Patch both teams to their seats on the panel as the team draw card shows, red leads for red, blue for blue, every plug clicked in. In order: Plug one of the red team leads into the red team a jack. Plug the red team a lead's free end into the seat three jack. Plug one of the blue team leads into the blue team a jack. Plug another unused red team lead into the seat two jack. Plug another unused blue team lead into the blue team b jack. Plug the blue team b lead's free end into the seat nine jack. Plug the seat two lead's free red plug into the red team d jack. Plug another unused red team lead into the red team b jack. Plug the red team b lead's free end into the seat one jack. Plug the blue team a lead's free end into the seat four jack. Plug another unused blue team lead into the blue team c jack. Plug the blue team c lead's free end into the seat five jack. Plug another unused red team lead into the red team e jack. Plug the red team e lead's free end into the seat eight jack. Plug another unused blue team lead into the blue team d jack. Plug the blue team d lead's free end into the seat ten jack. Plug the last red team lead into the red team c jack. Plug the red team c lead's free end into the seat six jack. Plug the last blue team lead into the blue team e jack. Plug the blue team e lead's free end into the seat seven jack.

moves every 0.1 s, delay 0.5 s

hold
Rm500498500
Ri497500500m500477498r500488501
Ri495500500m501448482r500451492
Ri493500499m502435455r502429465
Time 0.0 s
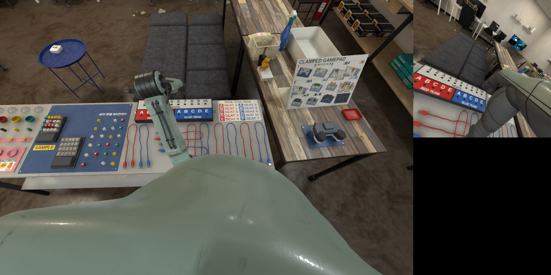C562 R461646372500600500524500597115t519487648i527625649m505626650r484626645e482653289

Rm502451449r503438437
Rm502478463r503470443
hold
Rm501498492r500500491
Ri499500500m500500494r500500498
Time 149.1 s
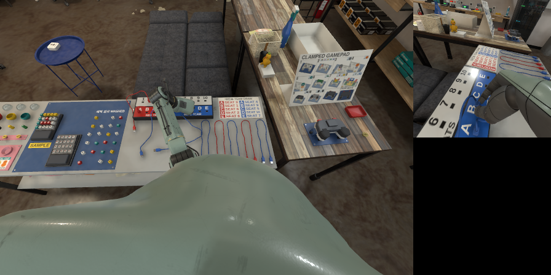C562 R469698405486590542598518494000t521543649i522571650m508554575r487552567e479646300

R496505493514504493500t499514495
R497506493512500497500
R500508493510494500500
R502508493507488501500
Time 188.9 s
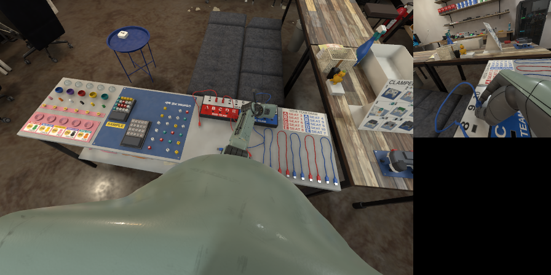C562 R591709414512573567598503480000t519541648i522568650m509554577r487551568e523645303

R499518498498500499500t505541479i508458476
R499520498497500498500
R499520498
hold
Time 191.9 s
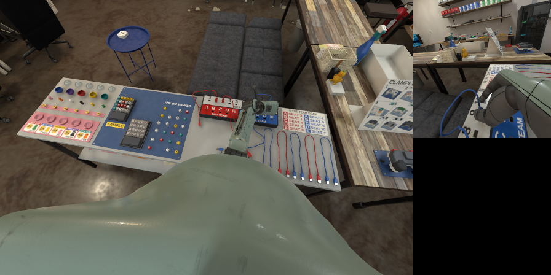C562 R591703414513574566598500481007t520538649i521575650m508552589r487549579e522646301

Rt500504499i500497499m500500499r500500499
Rm500500498r500500499
Rm501500496r500500497
R500501500r500500496
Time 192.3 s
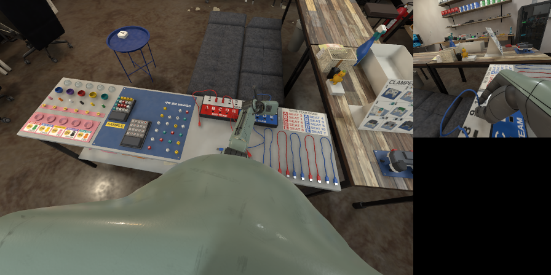C562 R591703414513574566598500481000t520544649i522569650m508552590r487549579e522646301

R500503500m500500496
R500506500t500504499m500500496r500500497
R500508499m500500496r500501497
R500510499
R500513498r500501499
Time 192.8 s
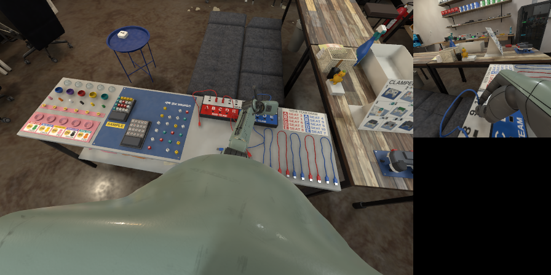C562 R591703414513574566598500481000t520546648i522566649m508552587r487549577e522646301

R500515498m500500501r500500501
R500517498m500500502
R500517498t499505498i500496499r500500502
Ri501496499
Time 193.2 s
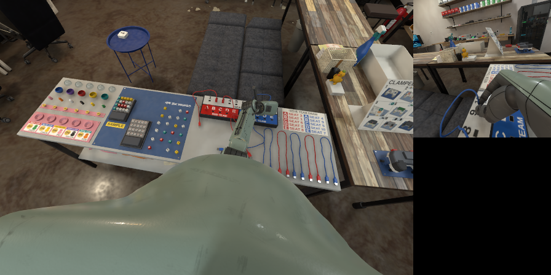C562 R591703415513574566598500481000t520547648i522566649m508553582r487549573e523646302

Rm500500501
hold
Rt497506499m500500502r500499501
hold
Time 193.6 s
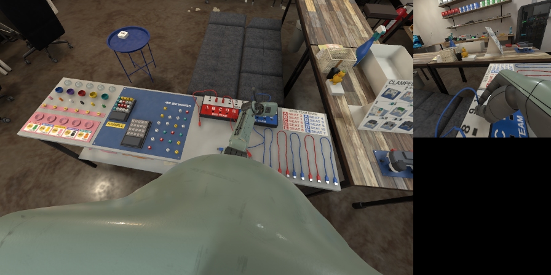C562 R591706415513573567598500481000t523545649i522567649m508552582r487550573e523645302

hold
R500511499r500500501
R500513499
R500514500
R500516499498500501500
R500517498
R500518498
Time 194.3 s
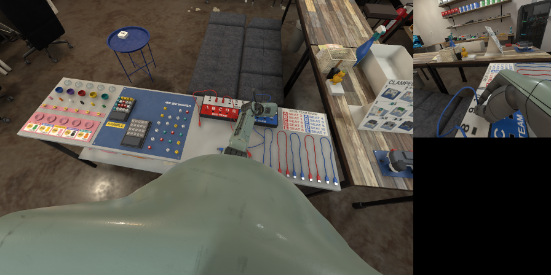C562 R591706415513573567598500481000t523545649i522567649m508552585r487549575e523646302

R501518498
hold
R501518499
hold
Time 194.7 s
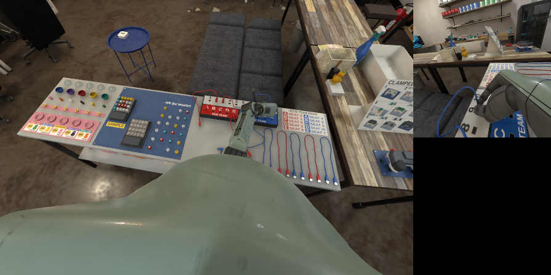C562 R591706415513573567598500482000t523545649i523567649m508552585r487549576e523645303

hold
R500519499
R500520499
R500521498
R500523498
R500524498
R499525498
R499526499
hold
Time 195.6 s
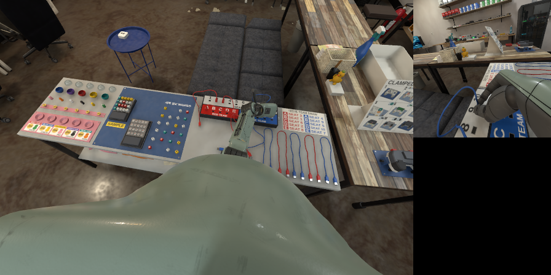C562 R592706415513573568598500482000t524545649i523567649m508552585r487549576e524646303

R500526499
hold
hold
R500519500t495504498i499497499m500500501
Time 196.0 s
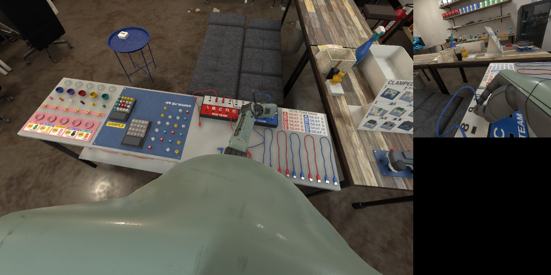C562 R592707415513572568598499482000t525545649i523567649m508552585r487549576e524646303

R500513500t495499499i499502500m500500502r500500502
R501506502t495493500i498507501m499500504r500500504
R502500503t496492500i498509501m499500504
R502499503t495492501i498509501
Rt497495500i499505500m500500501
R500502500t499498500i500502500
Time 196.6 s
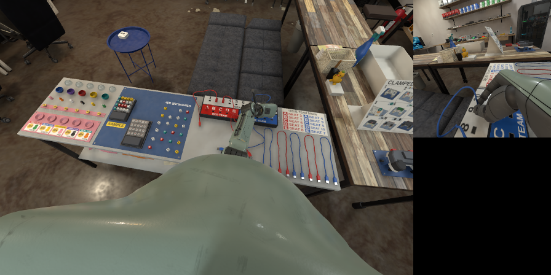C562 R591706415513573568598500482000t524545648i523567649m508552585r487549576e523646303

R499506500t501500500
R500509500t501501500
R500509500
hold
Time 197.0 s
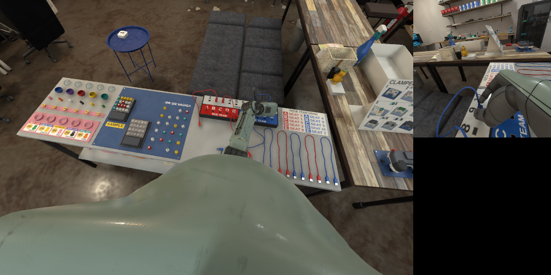C562 R591706414512574566598500482008t520537648i521575650m508553589r487549579e523645302

hold
hold
hold
R500501500t500501500i500499500
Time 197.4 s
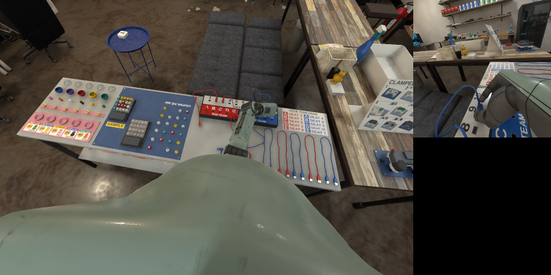C562 R591708415512574566598500482010t519535649i521577650m508553590r487549579e523644303

Rt500505500i500496500
hold
Rt500504500i500496500
Rt500499500i500496500
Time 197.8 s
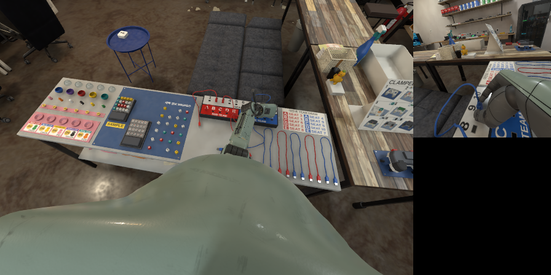C562 R591709415512574566598500482010t519536649i521577650m508553590r487549580e523644303

Ri500496500
Ri501495500
Ri501495500
Rt501506498i501495498
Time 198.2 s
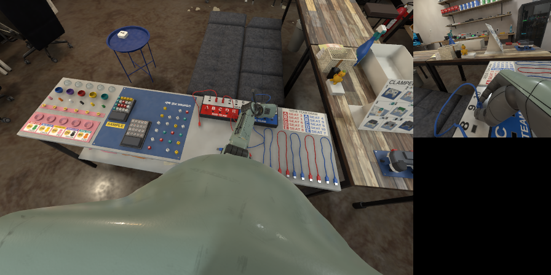C562 R591710415512574566598500482005t519539649i521573650m508552589r487549580e523644303

Rt502518495i503485494m500500497r500500497
Rt503528490i505475488m500500496
Rt503529489i505472487r500500496
Rt503529489m500500496r500500497
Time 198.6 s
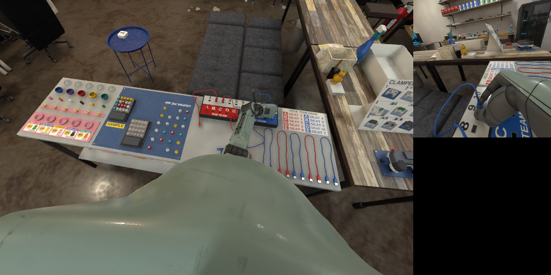C562 R591710415512574566598500481005t519537649i522569650m508552589r487549580e523644303

Rm500500496r500500497
Rr500500497
Rm500500496r500500497
Rm500500496r500501497
hold
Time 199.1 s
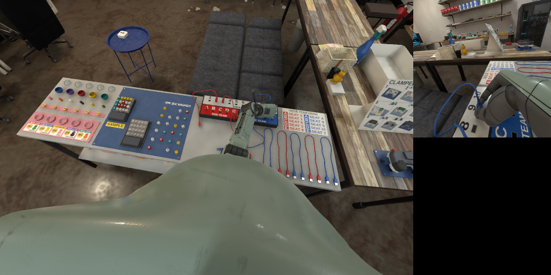C562 R591710415512574566598500481001t520540648i522568650m508553586r487549576e523644303

Rm500500497r500501497
Rm500501497r500501497
hold
hold
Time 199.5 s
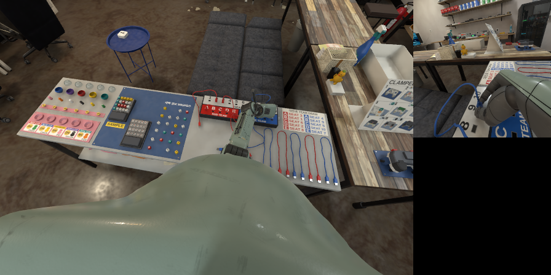C562 R591710415512574566598500481000t520541648i522568650m508553582r487549573e523644303

R501499499m500500499r500501499
hold
hold
R500498500
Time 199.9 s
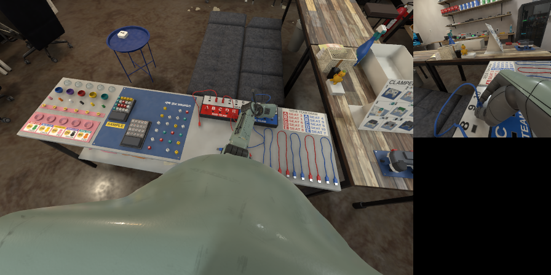C562 R591710415512574566598500481001t520541648i522568650m508554577r487551568e523644303

R500497500
R500496500
hold
R501496499
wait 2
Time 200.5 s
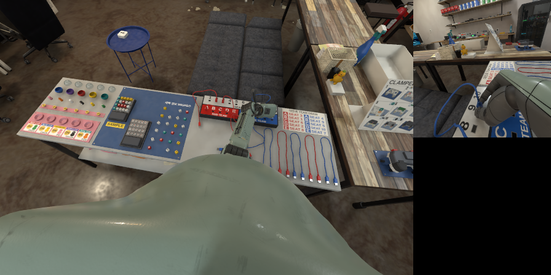C562 R591709414512575565598500481001t519541648i522568650m508554576r487552567e523644303

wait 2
R500497499t502515496i502486495
R500498499t499500500i500499500
R500499499t500499500i500501500
hold
R500499500t501500499i500501499
R500497499
R499491496t501496500i499505500m500500501r500500501
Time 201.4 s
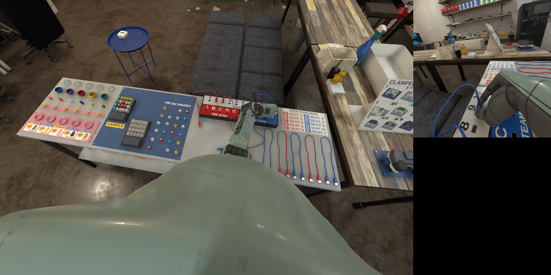C562 R591709414512575565598500481001t519540648i522568650m508554576r487552567e523644303

R498485493t501495500i499507500m500500502r500498505
R497477488m500499508r500497508
R496470483t501500500m500499505r500497508
R496466479i500502501m500499509r500499507
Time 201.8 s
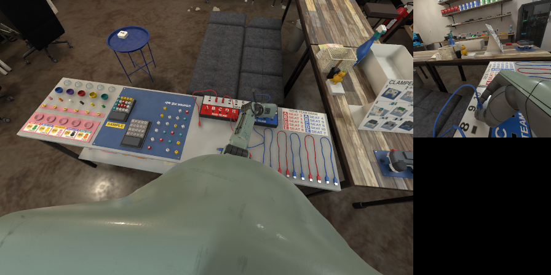C562 R591709415512574566598500481005t518538649i522569650m508554576r487552567e523644303

R496464478499499500500m500500506
R494465481495495500500m500500506r500500503
R490467486488489500500
R482474492484484501500m500500502
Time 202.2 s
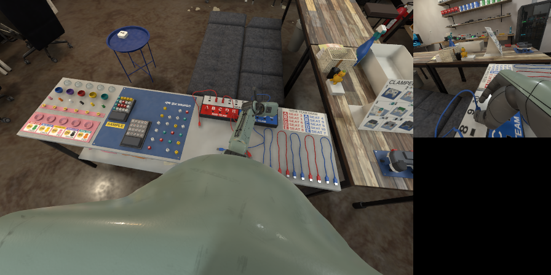C562 R591702411512574566598500481012t519533648i521575649m508553579r487550572e521648298

R473484498483481501500
R468492502483480501500
R468496504483479501500
R470499504484479501500
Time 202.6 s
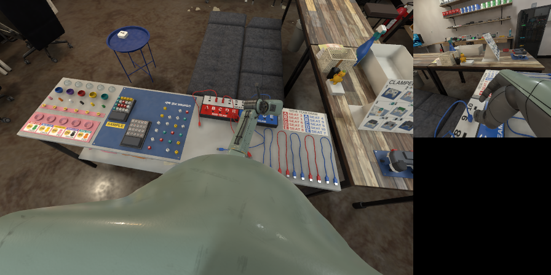C562 R588686402510577564599500484011t520535648i521578650m508552587r487548579e519653288

R472500504485478501500
R473502503486478501500
R474502503487478501500
R475503503488477501500
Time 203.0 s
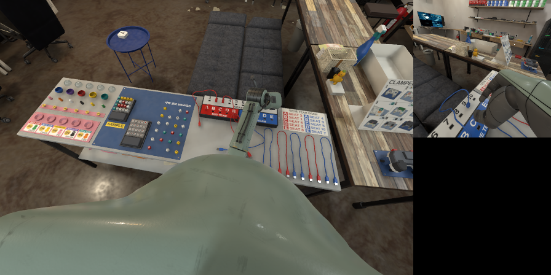C562 R577679399495590543599500511011t520535648i521578650m508552589r487548579e519652290

R475503504489477502500
R475504503490477502500
R476504503491476502500
R476504502491476502500
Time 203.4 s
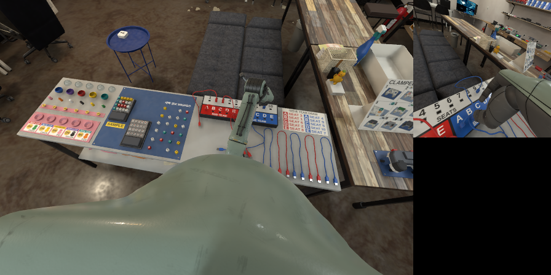C562 R564679400484597518590507542011t520535648i521578650m508552589r487548579e519649296

R477503502492476502500
R477504502494476503500
R476505502495476503500
R476505502495475503500
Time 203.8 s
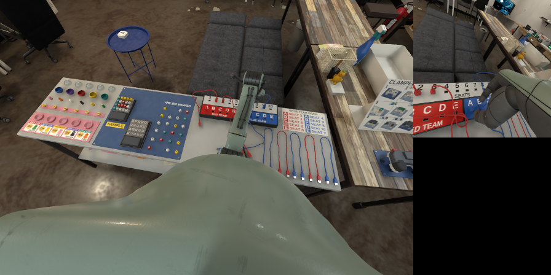C562 R552681400480598494570518569011t520535648i521578650m508552589r487548579e519646302

R476504502496475503500
R476505501497475504500
R476505501498475504500
R476505501499476504500
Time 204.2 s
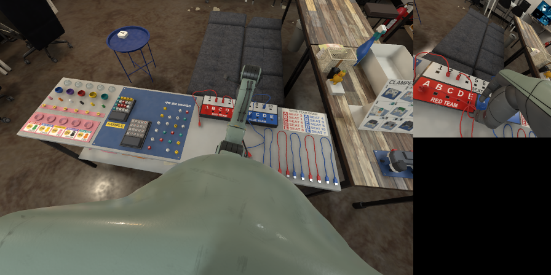C562 R542683400483595475539530587011t520535648i521578650m508552589r487548579e520642307

R476506500499476505500
R476505500500475505500
R475506500502475505500
R475506499502476506500
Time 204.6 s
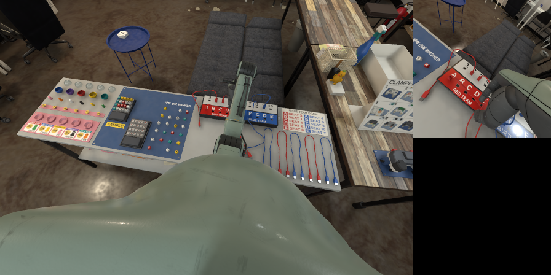C562 R531685401491593463502537593011t520535648i521578650m508552589r487548579e519639312

R475506499503476506500
R475507499504476507500
R474509499504476507500
R474509499505477507500
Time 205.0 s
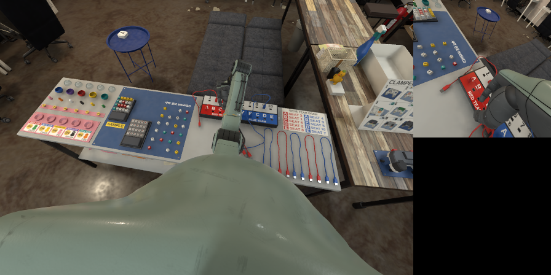C562 R520687401500592461464537586011t520535648i521578650m508552589r487548579e517635316

R473511499506477508500
R474513499507477508500
R474515499508478508500
R475516498507480508500
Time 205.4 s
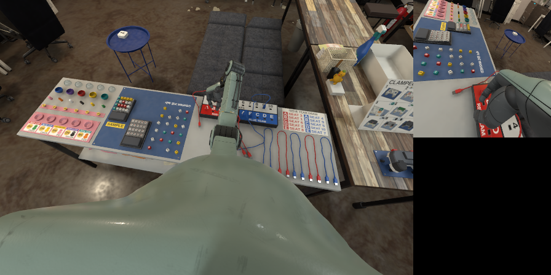C562 R509691401506594466431529567011t520535648i521578650m508552589r487548579e515633319

R478516498506483508500
R481514499505488506500
R484512500504493504500
R489508500502496502500
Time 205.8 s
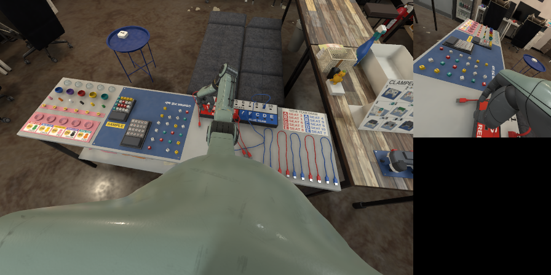C562 R497696401506597477409515539011t520535648i521578650m508552589r487548579e512630322

R496503500
hold
hold
hold
